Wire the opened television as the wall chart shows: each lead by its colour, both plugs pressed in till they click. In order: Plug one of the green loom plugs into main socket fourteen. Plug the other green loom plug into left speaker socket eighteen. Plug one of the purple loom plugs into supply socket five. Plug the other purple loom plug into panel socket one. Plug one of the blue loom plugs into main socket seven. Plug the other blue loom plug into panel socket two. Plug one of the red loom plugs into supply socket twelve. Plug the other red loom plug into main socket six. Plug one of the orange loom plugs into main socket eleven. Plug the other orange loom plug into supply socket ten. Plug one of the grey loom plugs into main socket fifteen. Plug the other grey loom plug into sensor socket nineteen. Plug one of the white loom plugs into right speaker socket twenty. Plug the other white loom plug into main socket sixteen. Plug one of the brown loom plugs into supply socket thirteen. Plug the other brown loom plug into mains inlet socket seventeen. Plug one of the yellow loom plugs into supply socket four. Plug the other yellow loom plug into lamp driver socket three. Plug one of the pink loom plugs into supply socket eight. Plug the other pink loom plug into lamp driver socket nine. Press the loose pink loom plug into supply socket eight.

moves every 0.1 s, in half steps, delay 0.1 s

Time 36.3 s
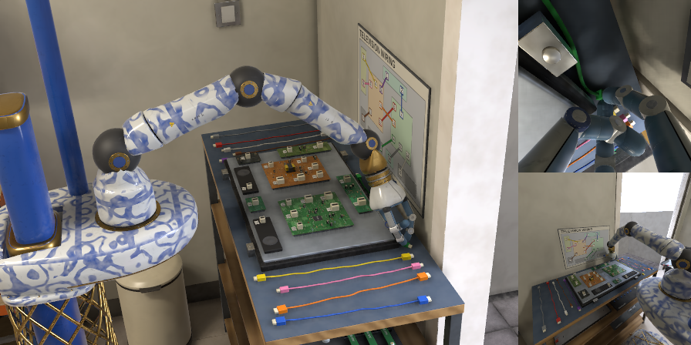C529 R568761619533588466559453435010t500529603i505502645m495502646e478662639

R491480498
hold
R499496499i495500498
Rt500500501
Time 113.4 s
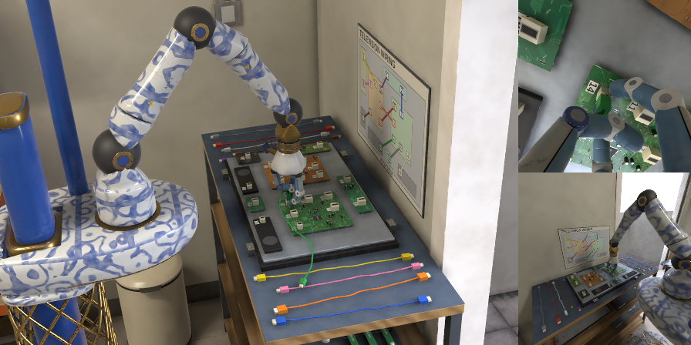C529 R500754660496600503599503515028t500528605i519505645m482505646e452629643

Ri501505502m498505502
hold
Ri499501500m501501500
hold
hold
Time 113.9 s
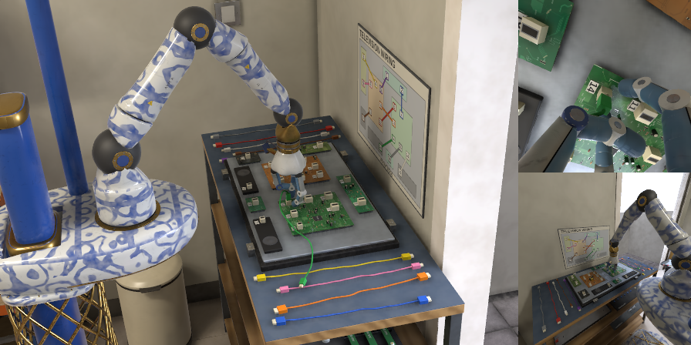C529 R500754660496600503599503515036t500528602i522512647m479512647e453629643

R503496500
R510490501
R517478502
R524466503500502500500
R527450500497508500500
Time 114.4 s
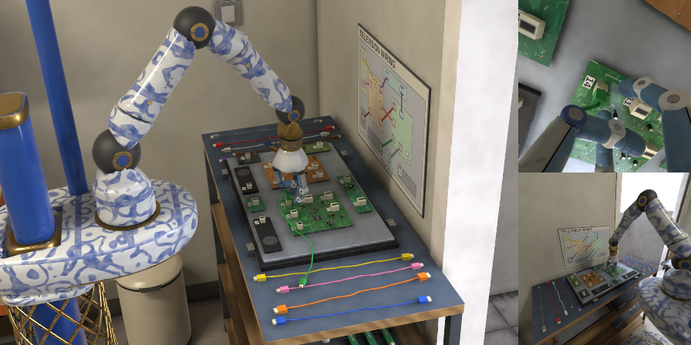C529 R502752660496600503599503515036t500528602i522512647m479512646e452629643

R527438495494514500500
R519438491493518502500
R512444490493520502500
R505462488493520502500
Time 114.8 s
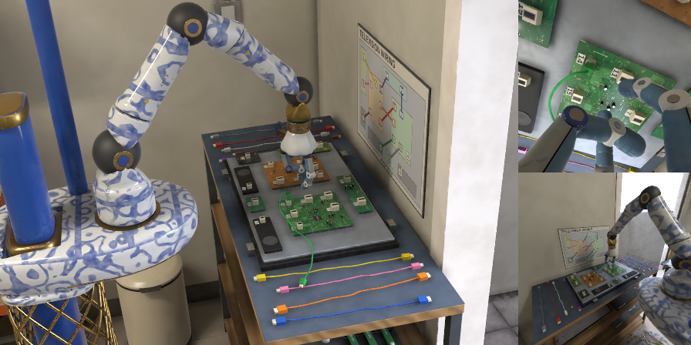C529 R508738659496600500600504504036t500528602i522512647m479512646e448625643

R501476490494516500500
R501488496497508500500
hold
hold
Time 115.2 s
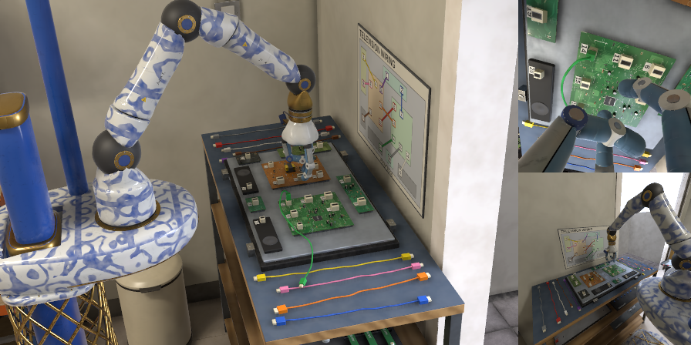C529 R508733657495600497600505494036t500528602i522512647m479512646e446624643

hold
hold
B500503500
B500511500
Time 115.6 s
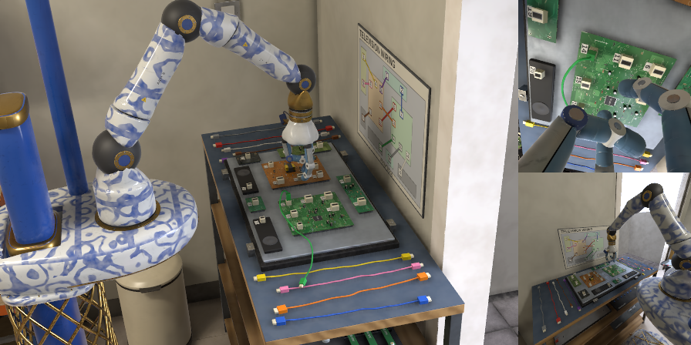C529 R508734658495600497600505494036t500528602i522512647m479512646e446624643

B500521500
B500530500
B500538500
B500542501
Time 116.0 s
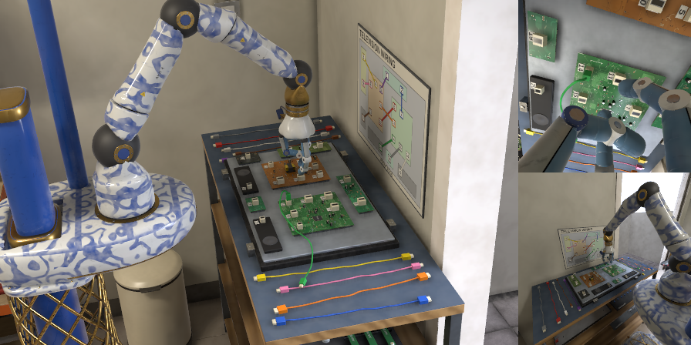C529 R506734670495600497600505494036t500528602i522512647m479512646e444624656

B500543501
B499540501
B499534500
B500525500
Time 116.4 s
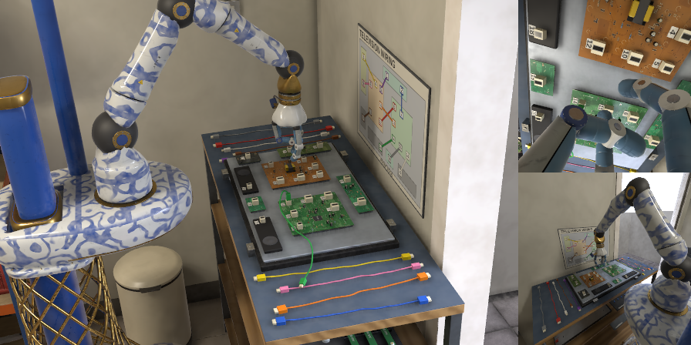C529 R501734688495600497600505494036t500528602i522512647m479512646e440624673

B500514500
hold
hold
hold
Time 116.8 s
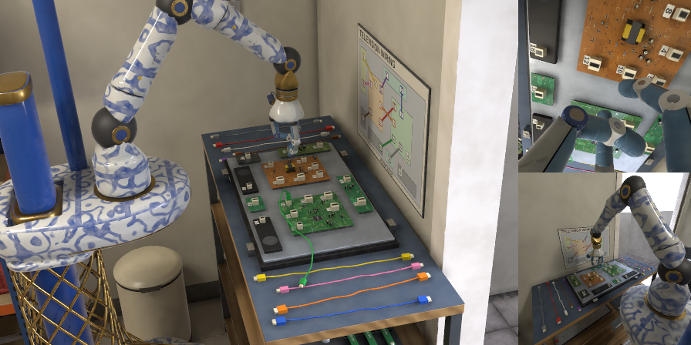C529 R501733691495600497600505494036t500528602i522512647m479512646e439624676

hold
hold
hold
R500500489497508500500
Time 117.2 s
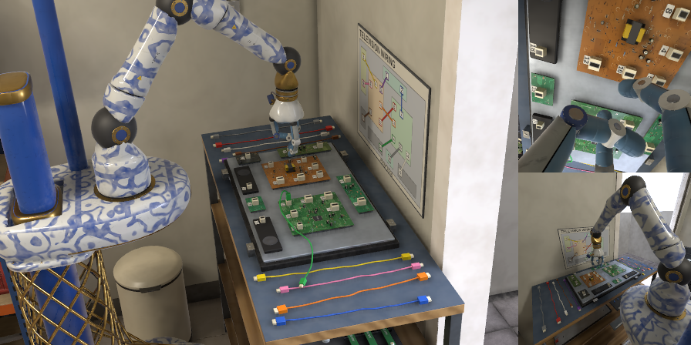C529 R501734691495600497600505494036t500528602i522512647m479512646e439624676

R500500473494518500500
R502500450487532499500
R504502428483548498500
R506504405479560497500
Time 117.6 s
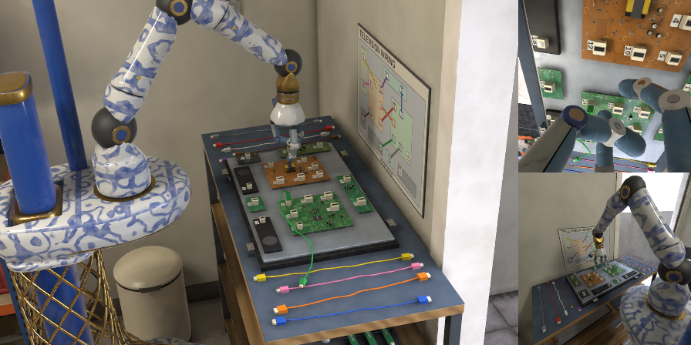C529 R501734680494599490595503470036t500528602i522512647m479512646e439625676

R505506385474566495500
R505508377471568493500
R504510371470570489500
R506510370470568486500
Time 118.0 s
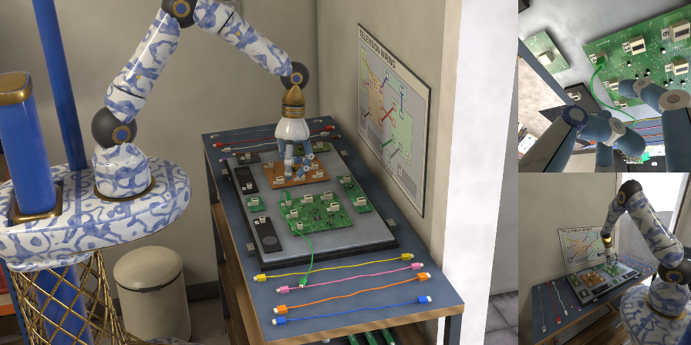C529 R503735656490597477572491431036t500528602i522512647m479512646e442627677

R506510370468566484500
R506510370468564482500
R506510370466564477500
R505514377469558477500
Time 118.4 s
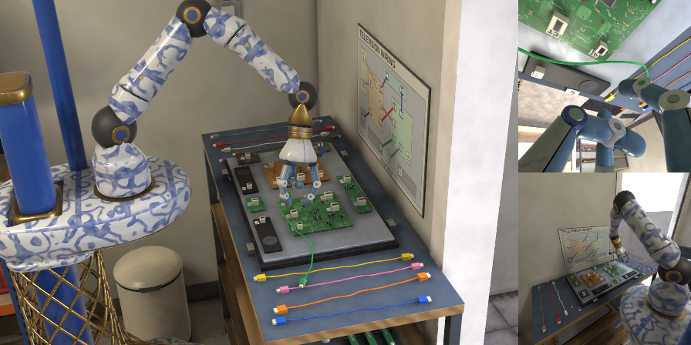C529 R504738623485590459521463410036t500528602i522512647m479512646e452636678

R506520386474548479500
R506526402477538481500
R503532416481530485500
R503540429487522488500
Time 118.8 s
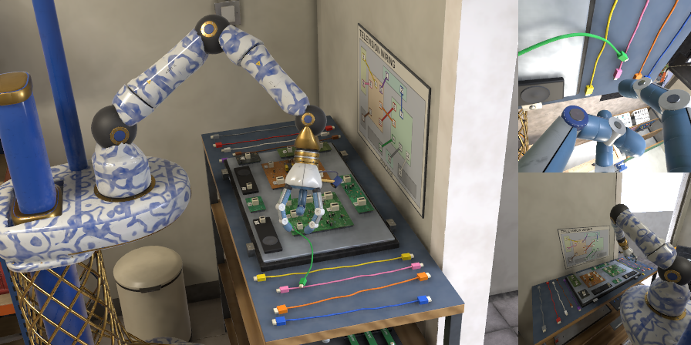C529 R505743603483585451489448415036t500528602i522512647m479512646e460644676

R504542436488516489500
R502538445490512491500
R501534455493510493500
R500524467494506495500
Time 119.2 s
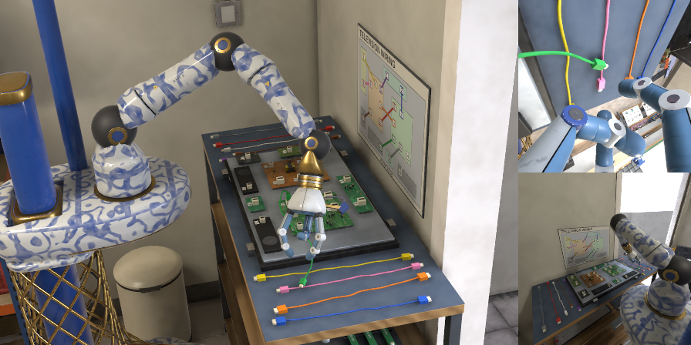C529 R505752588481582446473443422036t500528602i522512647m479512646e469656670

R502514480496504496500
R501506493
hold
hold
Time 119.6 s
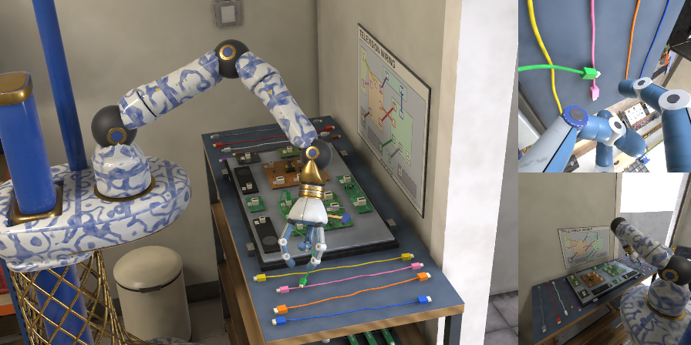C529 R506754585482581445471442424036t500528602i522512647m479512646e470658669

hold
hold
R503520511500502494500
R508540524497502489500
R508544524495502490500
